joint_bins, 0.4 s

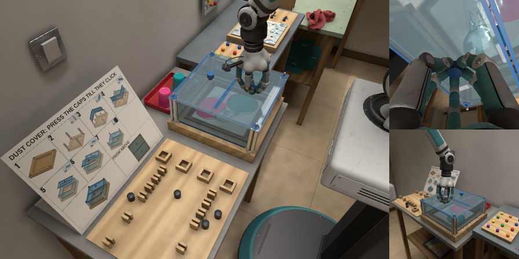R joints 18 25 123 -5 40 76, 431 -135 165, -16 -1 -99, 0 -100 1, 20, tips 0 -16 146, 18 -4 147, 11 16 147, -10 15 147, -16 -4 146. Torso joints 781. Base. Camera 239 626 777, 33 -59 -73, -87 -49 0

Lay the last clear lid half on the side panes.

128 127 128 128 129 128 37 128 116 133 144 122 137 137 142 136 117 140 136 116 123 135 128 128 128 128
